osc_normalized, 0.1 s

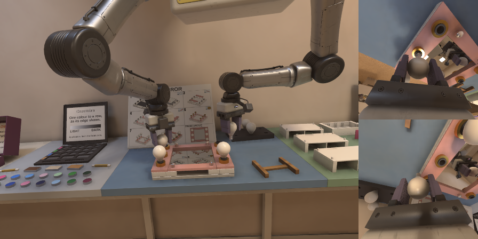R 151 8 118, 1 0 -100, -70 72 0, 44. L 60 259 101, 0 0 -100, 59 -81 0, 44. Base. Camera -656 9 361, 94 23 -24, 22 -97 -8

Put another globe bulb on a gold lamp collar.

[-0.092, 0.066, 0.011, -0.006, 0.006, 0.190, 0.13, 0.001, -0.004, -0.001, 0.000, 0.000, 0.000, 0.13, 0.000, 0.000, 0.000]
